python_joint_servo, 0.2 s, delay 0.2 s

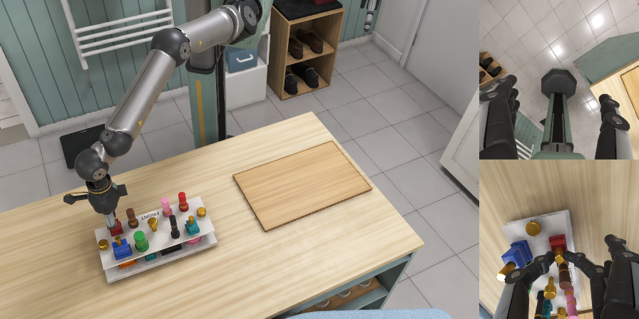R joints 36 118 -120 47 -24 64 -65, -116 -873 123, -2 3 -100, -49 87 4, 9, tips 0 -14 144, 23 78 145, 0 13 146, -23 82 143. L joints 143 10 -118 97 -67 50 -96, 484 29 315, 0 0 -100, 0 -100 0, 126, tips 0 76 145, 23 -74 147, 0 -74 147, -23 -74 147. Torso joints 724. Base. Camera 378 -1441 1122, -16 65 -75, 97 24 0
right.servo_j([0.627, 2.052, -2.089, 0.824, -0.424, 1.122, -1.133])
right.gripper.move(0.009)
right.move_thumb(0.000, -0.014, 0.144)
right.move_index(0.023, 0.078, 0.145)
right.move_middle(0.000, 0.013, 0.146)
right.move_ring(-0.023, 0.082, 0.143)
left.servo_j([2.494, 0.177, -2.068, 1.688, -1.167, 0.865, -1.684])
left.gripper.move(0.126)
left.move_thumb(0.000, 0.076, 0.145)
left.move_index(0.023, -0.074, 0.147)
left.move_middle(0.000, -0.074, 0.147)
left.move_ring(-0.023, -0.074, 0.147)
torso.move(0.724)
base.move(0.000, 0.000, 0.000)

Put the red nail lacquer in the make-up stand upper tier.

right.servo_j([0.629, 2.052, -2.092, 0.823, -0.423, 1.123, -1.133])
right.gripper.move(0.010)
right.move_thumb(0.000, -0.015, 0.144)
right.move_middle(0.000, 0.014, 0.146)
right.move_ring(-0.023, 0.082, 0.144)
